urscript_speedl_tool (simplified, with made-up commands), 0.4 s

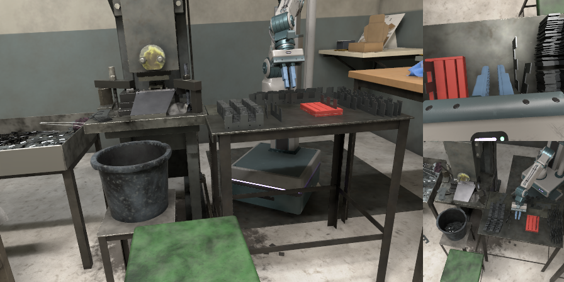R 266 169 1085, 5 90 -43, -99 0 -12, 13. Base. Camera 983, -2 32 95, 100 5 0

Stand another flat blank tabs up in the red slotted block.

speedl(in_tool([-0.006, 0.036, 0.024, 0.00, 0.00, 0.01]), a=5)
rq_move(225)
set_base([0.000, 0.000, 0.000])
